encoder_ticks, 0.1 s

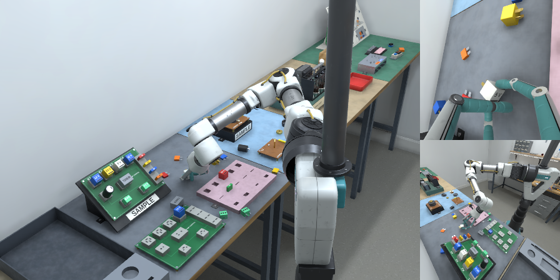R joints 104 86 -121 123 -145 83 108, 444 -546 40, 36 -59 -72, -37 62 -69, 36, tips 0 34 178, 18 7 203, -18 7 203. Torso joints 325. Base. Camera 147 977 1118, 12 -85 -52, -99 -13 -2
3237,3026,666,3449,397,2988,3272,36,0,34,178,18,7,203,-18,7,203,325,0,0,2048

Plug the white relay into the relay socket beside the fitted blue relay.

3291,3112,734,3472,502,2964,3074,21,0,34,178,3,5,199,-4,4,199,325,0,0,2048
